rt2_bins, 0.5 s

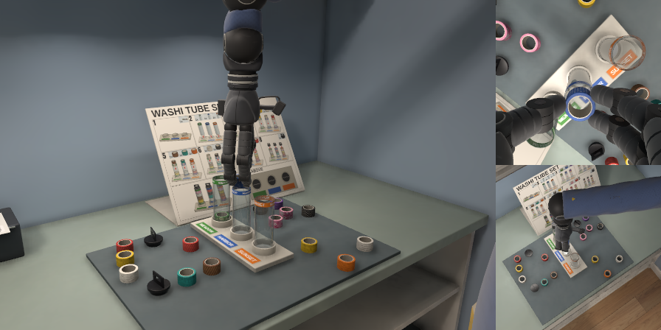R 829 -83 165, 0 0 -100, -76 65 0, 24, tips 0 -24 176, 15 22 178, -15 22 178. Base. Camera 80 304 442, 84 -45 -29, -47 -88 1

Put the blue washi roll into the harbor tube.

0 128 128 122 128 128 128 240 128 128 128 128 128 128 128 128 128 128 128 128
